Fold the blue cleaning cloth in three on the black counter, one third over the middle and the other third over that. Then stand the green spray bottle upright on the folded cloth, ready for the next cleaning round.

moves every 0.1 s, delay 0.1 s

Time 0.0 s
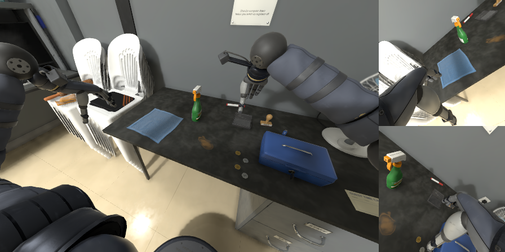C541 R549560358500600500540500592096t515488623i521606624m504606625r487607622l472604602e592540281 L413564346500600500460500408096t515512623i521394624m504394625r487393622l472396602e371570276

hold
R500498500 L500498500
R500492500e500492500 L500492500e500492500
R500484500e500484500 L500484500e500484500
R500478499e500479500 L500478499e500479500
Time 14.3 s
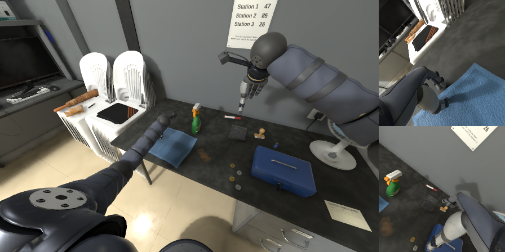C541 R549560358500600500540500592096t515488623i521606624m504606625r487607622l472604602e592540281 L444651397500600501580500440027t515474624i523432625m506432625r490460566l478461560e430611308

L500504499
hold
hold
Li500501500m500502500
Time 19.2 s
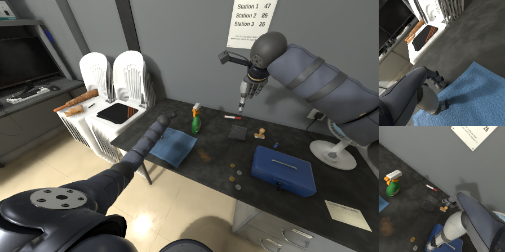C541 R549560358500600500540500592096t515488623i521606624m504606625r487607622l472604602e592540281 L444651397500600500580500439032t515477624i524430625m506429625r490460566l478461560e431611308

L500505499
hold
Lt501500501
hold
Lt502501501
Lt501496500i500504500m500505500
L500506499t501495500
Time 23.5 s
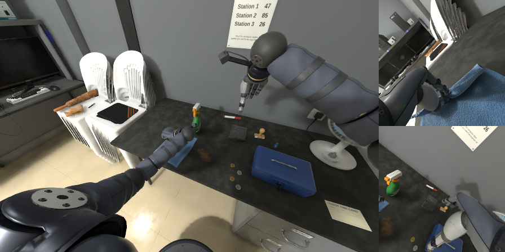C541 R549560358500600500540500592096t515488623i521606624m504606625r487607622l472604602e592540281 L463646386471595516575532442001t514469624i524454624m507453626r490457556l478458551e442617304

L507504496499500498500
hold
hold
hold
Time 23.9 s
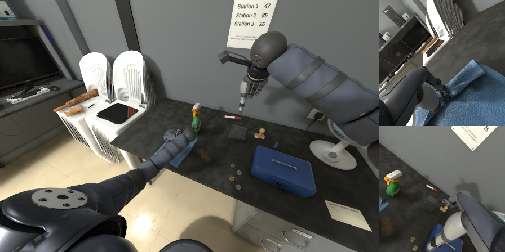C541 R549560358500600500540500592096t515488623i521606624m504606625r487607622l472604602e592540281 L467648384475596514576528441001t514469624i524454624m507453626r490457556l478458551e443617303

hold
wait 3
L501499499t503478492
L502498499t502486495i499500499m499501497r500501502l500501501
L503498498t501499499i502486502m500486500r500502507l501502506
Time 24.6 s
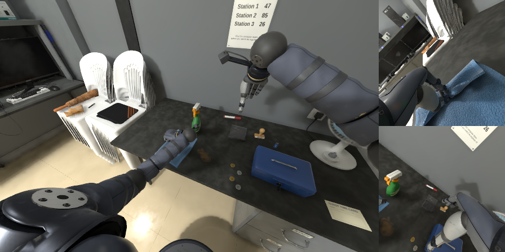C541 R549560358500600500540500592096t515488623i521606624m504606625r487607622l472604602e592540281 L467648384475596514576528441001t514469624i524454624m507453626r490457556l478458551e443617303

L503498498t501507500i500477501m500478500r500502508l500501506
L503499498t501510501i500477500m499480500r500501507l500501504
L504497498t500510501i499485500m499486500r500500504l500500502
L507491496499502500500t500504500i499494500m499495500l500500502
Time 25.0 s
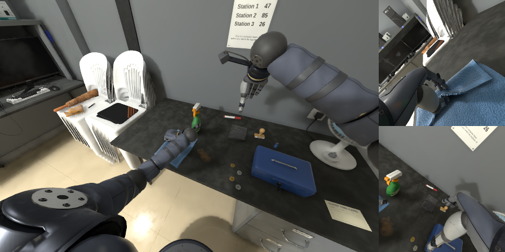C541 R549560358500600500540500592096t515488623i521606624m504606625r487607622l472604602e592540281 L468647383475596514576528441024t515473624i524435626m507434625r490460564l478460557e444617303

L510485494498505500500i500499500m500499500
L512482493497511500500
L513483492495517501500l501501501
L511488493492526501500l501501501
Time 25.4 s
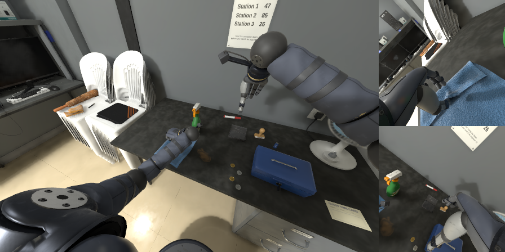C541 R549560358500600500540500592096t515488623i521606624m504606625r487607622l472604602e592540281 L472642381476596513571527434033t515477624i524429626m506429625r490459566l478460558e443617303

L509493495491534501500e468496498
L508497495490537501500e463494499
L508498495490538501500e465492499
L508498495491538500500e466490499
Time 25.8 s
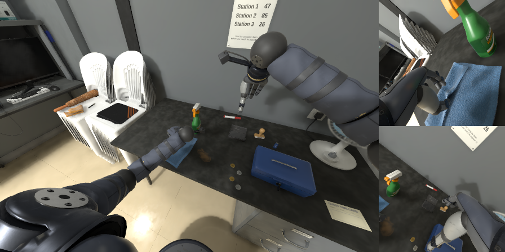C541 R549560358500600500540500592096t515488623i521606624m504606625r487607622l472604602e592540281 L477638379480597511533517407033t515477624i524429626m506429625r490460566l479461559e432616303

L509498496491538500500e467486501
L509499495492539499500
L508499495492539499500
L507500495492538499500
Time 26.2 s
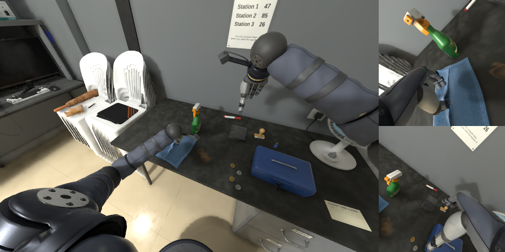C541 R549560358500600500540500592096t515488623i521606624m504606625r487607622l472604602e592540281 L481638376484598508477505403033t515477624i524429626m506429625r490460566l479461559e418610303

L508501496493538498500
L509503496494539498500
L509504496494539498500
L509505496494539498500
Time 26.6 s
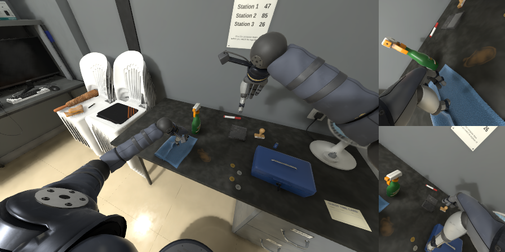C541 R549560358500600500540500592096t515488623i521606624m504606625r487607622l472604602e592540281 L484638374489599506428496431033t515477624i524429626m506429625r490460566l479461559e411603306

L509506496495538497500
L509507496496539497500
L509507495496539497500
L510509495497537497500
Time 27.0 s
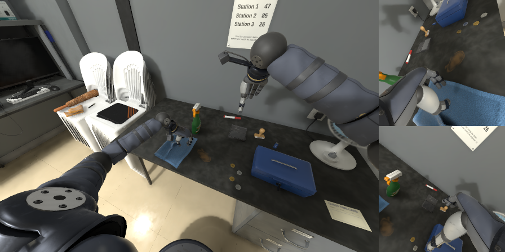C541 R549560358500600500540500592096t515488623i521606624m504606625r487607622l472604602e592540281 L489641372495600503402495482033t515477624i524429626m506429625r490460566l479461559e414599312

L510512495498534497500
L508514495498526498500
L506513496499516499500
L503509498500508500500
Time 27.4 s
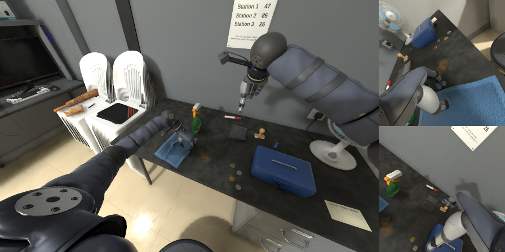C541 R549560358500600500540500592096t515488623i521606624m504606625r487607622l472604602e592540281 L493646370500600500404500529033t515477624i524429626m506429625r490460566l479461559e424598317

hold
L500500500500500500500
hold
hold
L500503499500501500500
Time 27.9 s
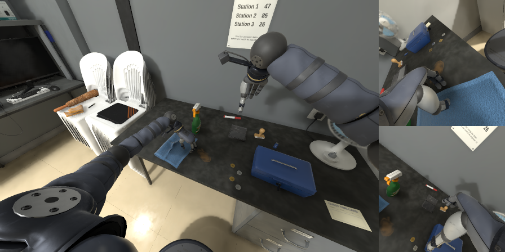C541 R549560358500600500540500592096t515488623i521606624m504606625r487607622l472604602e592540281 L494648369500600500407500536033t515477624i524429626m506429625r490460566l479461559e427599318

L501507498
L501509498
L500508499
L500506499
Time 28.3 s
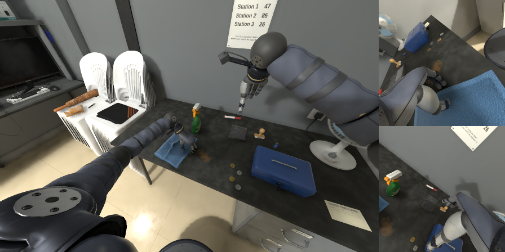C541 R549560358500600500540500592096t515488623i521606624m504606625r487607622l472604602e592540281 L494651369500600500407500537033t515477624i524429626m506429625r490460566l479461559e428599318

L500505499
hold
hold
hold
L499505500t500496501i500506500m500505500
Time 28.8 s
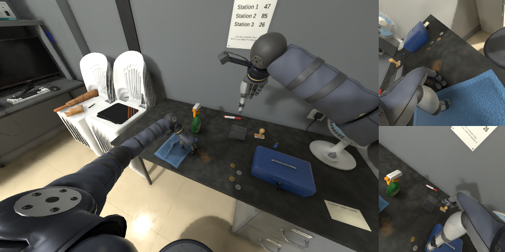C541 R549560358500600500540500592096t515488623i521606624m504606625r487607622l472604602e592540281 L494651369500600500407500537033t515477624i524429626m506429625r490460566l479461559e428600318

hold
L499505500t500496500i500506500m500505500
Lt500494500i500506500m500505500
Lt500494500i500506500m500505500
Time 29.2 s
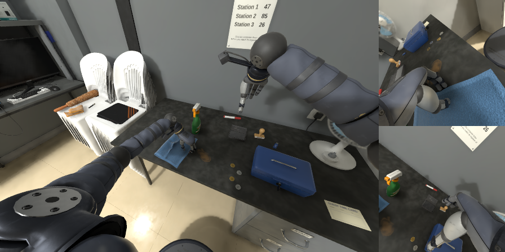C541 R549560358500600500540500592096t515488623i521606624m504606625r487607622l472604602e592540281 L494651369500600500407500537026t515475625i524435626m506434625r490460566l479461559e428600318

Lt500499500i500506500m500505500
Li500507500m500505500
Li500506500m500505500
Li500507500m500505500
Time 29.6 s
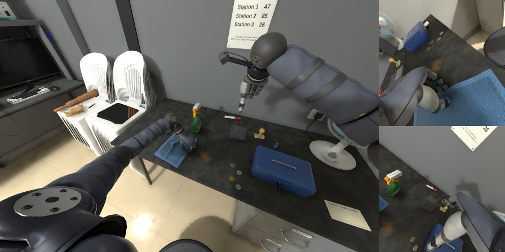C541 R549560358500600500540500592096t515488623i521606624m504606625r487607622l472604602e592540281 L494651369500600500407500537018t515475625i524443626m506440625r490460566l479461559e428600318

L500505500i500507500m500505500
Li500507499m500505500
Li499506498m500505500
Lm500506500
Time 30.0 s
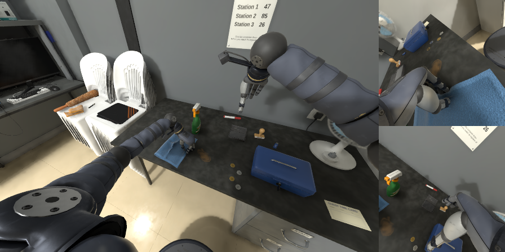C541 R549560358500600500540500592096t515488623i521606624m504606625r487607622l472604602e592540281 L494651369500600500407500537011t515475625i524451625m506446626r490460566l479461559e428599318

Lm500506500
Lt500495499i500499500m500501499
Lt500487498i499503499m500503498r500500499l500500499
Lt501479495i497507497m499506496r500500497l500500497
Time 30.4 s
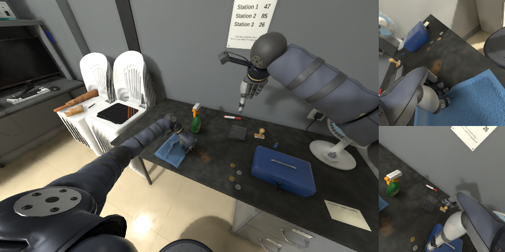C541 R549560358500600500540500592096t515488623i521606624m504606625r487607622l472604602e592540281 L494651369500600500407500537009t515475624i524451625m506451625r490460566l479461559e428600318

Lt502476493i497510496m499508495l501500497
Lm499507496r500500497
Lt504481494i497510496m499508496r500500497l501499498
L500503499499501499500l500500498
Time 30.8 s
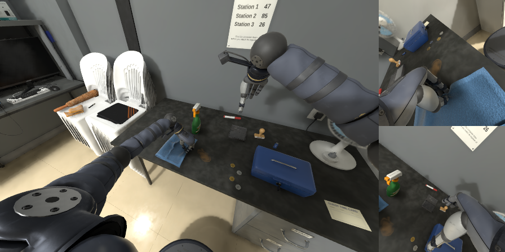C541 R549560358500600500540500592096t515488623i521606624m504606625r487607622l472604602e592540281 L493652369500600500407500537001t513468623i525453625m506452624r490460563l479461556e428600318

L498499501497501495500t504480494i496510496m500509496r500500497l500500498
L496494503494501491500r500500497l500500498
L493492504492500487500l500499498
L491491505491500485500t503479493i495508496m499510494r499499497l500499498
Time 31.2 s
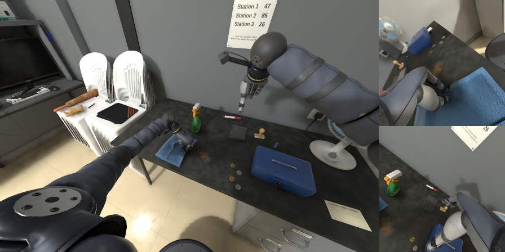C541 R549560358500600500540500592096t515488623i521606624m504606625r487607622l472604602e592540281 L492650370509599494408510538000t514468624i526454624m507452625r491460559l479460554e428599318

L489493506491500485500m498511494l500499498
L489493507491500485500
L487494507493500484500r500499499l500499499
L485494508497501485500i496511495
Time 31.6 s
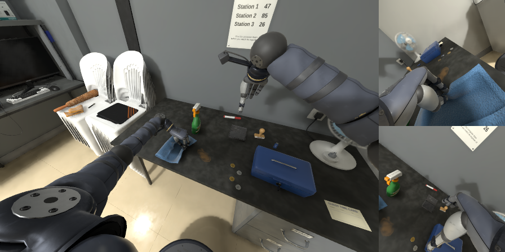C541 R549560358500600500540500592096t515488623i521606624m504606625r487607622l472604602e592540281 L489646372531593482413536534000t513466623i524452625m504452625r490459557l478459551e430599319

L481494510503501487500r500498499
L479494510508500490500
L480496509512499495500
L482497508515498500500
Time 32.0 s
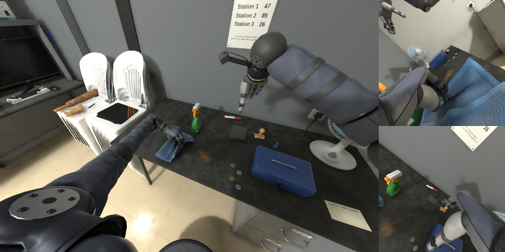C541 R549560358500600500540500592096t515488623i521606624m504606625r487607622l472604602e592540281 L481644376547587488421548538000t512466623i522451625m503452626r490457556l478458551e430597320

L484499507517497504500
L486500506516497506500
L485503507512497506500
L484506509509497505500
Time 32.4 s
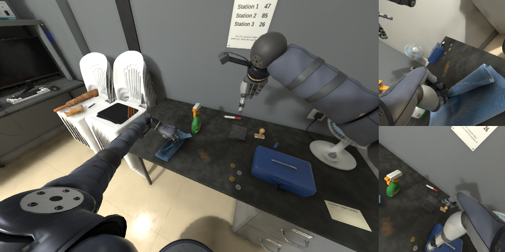C541 R549560358500600500540500592096t515488623i521606624m504606625r487607622l472604602e592540281 L474644380542590510417533544000t512466623i522451625m503452626r490457556l478458551e420599315

L485509509505497505500
L487508507503498504500
L492505504
hold
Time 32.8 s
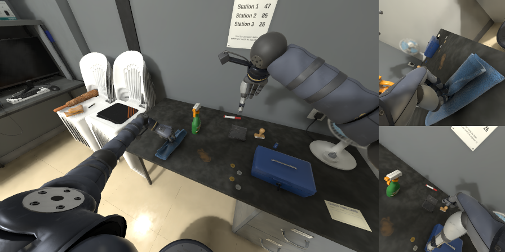C541 R549560358500600500540500592096t515488623i521606624m504606625r487607622l472604602e592540281 L468647383536592518414525544000t512466624i522452625m503452626r490457556l478458551e416599313

hold
L501500500
hold
hold
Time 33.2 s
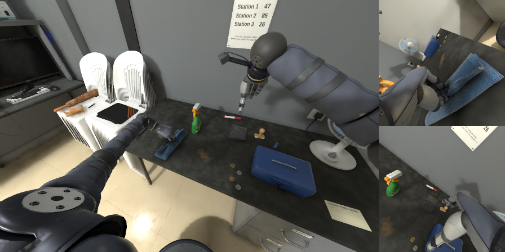C541 R549560358500600500540500592096t515488623i521606624m504606625r487607622l472604602e592540281 L468647384536592518414525544000t512466624i522452625m503452626r490457556l478458551e416599314

L499499501
L498498502t504489497i501503499m502504497r500501502l500500501
L497498502t503506500i503484502m503485500r500503503l501502503
L497498502t502519501i502472501m502472500r500502508l501502507
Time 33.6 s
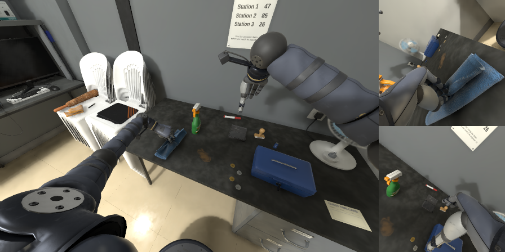C541 R549560358500600500540500592096t515488623i521606624m504606625r487607622l472604602e592540281 L467647384536592518414525544000t513466624i523451625m504451626r490458557l478458552e416598314

L497498502t501523501i501472500m501473500r500501505l500501504
L496497502i499483499m500481500r500500504l500501503
L493491503t500508500i499490499m500490500r500500502l500500502
L491483505501500501500r500500502
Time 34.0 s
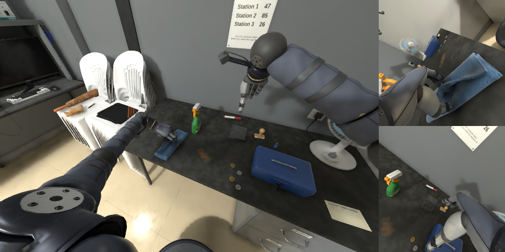C541 R549560358500600500540500592096t515488623i521606624m504606625r487607622l472604602e592540281 L466646385535592518414525544050t515487624i524423626m506422626r490460563l478461557e416597314

L493473506502499501500r500500502
L496464506504498501500r500500502l500500501
L505455505506498501500e484489498
L514449503508497502500t500499500e484488499
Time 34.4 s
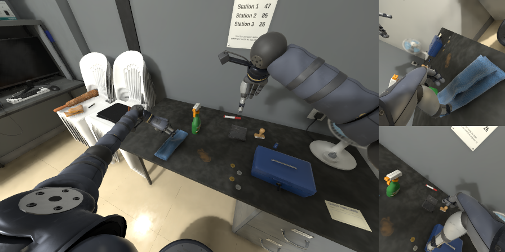C541 R549560358500600500540500592096t515488623i521606624m504606625r487607622l472604602e592540281 L463633388534591523412522543055t515488624i524419625m506419626r490460566l478461559e413594315

L518446502509497502500l501500501e487487500
L519447501510497501500
L519447502510497501500
L520448503509497501500
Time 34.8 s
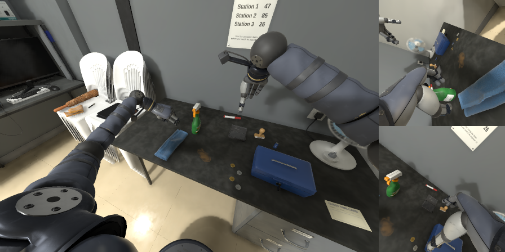C541 R549560358500600500540500592096t515488623i521606624m504606625r487607622l472604602e592540281 L471610389530588537410513541054t515488624i524418625m506419626r490460566l479461560e407589315

L526454508509496501500
L535463513510496501500
L542478520510497501500
L547493526508498501500
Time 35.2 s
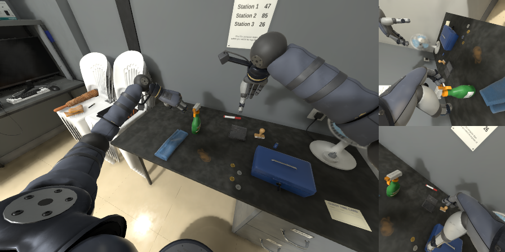C541 R549560358500600500540500592096t515488623i521606624m504606625r487607622l472604602e592540281 L483591394525583550408506538054t515488624i524418625m506419626r490460566l479461560e411584320

L548503528507498501500
L545506527507498501500
L532507521505498501500
L518507514503499500500
